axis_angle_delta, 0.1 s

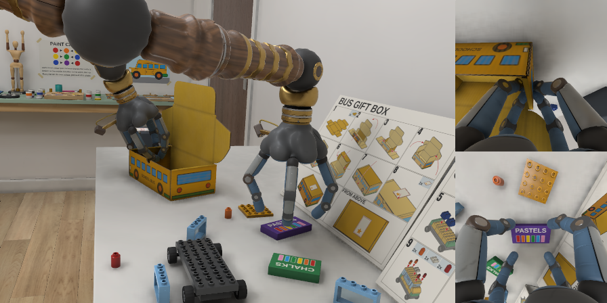R 773 -475 53, 0 0 -100, 76 -65 0, 96, tips 0 -58 179, 58 0 179, 0 58 179, -58 0 179. L 691 23 55, 45 -5 -89, -64 67 -36, 10, tips 0 15 178, 15 -2 178, 2 -15 178, -13 3 176. Base. Camera 191 -1131 371, 53 82 -23, 84 -53 6

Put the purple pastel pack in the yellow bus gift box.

right position: 0.1 0.0 -2.0; rotation: -0.47 -0.88 0.00 0.2; gripper: 9.5; thumb: 0.0 0.0 0.0; index: 0.0 0.0 0.0; middle: 0.0 0.0 0.0; ring: 0.0 0.0 0.0
left position: 0.0 0.1 -0.4; rotation: -0.43 -0.89 0.16 0.3; gripper: 0.0; thumb: 0.2 -0.5 -0.3; index: -0.8 0.4 -0.4; middle: -0.5 1.0 -0.6; ring: 0.4 -0.6 -0.2
base: 0.0 0.0 0.0
